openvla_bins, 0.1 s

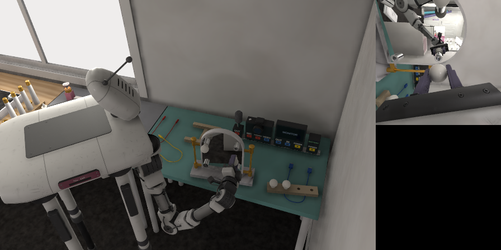R 217 166 1583, 27 -63 72, -33 -77 -55, 38. Base. Camera 1415, -8 -75 -66

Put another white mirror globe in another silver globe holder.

128 128 128 128 129 128 79 128 128 128
